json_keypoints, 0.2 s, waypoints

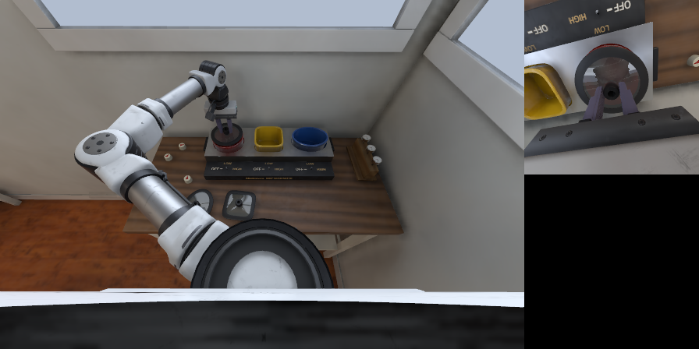R 791 149 944, 0 -1 -100, -1 100 -1, 27. Base. Head 0 57. Camera 240 0 1455, 54 0 -84, 0 -100 0
{"arm": {"points": [790.4, 150.0, 1064.1, 791.0, 125.8, 944.3, 790.4, 172.8, 944.0]}, "base": [0.0, 0.0, 0.000], "head": [0.001, 0.996]}

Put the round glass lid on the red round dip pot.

{"arm": {"points": [790.3, 149.5, 1058.0, 790.8, 138.9, 938.1, 790.6, 158.9, 938.0]}}
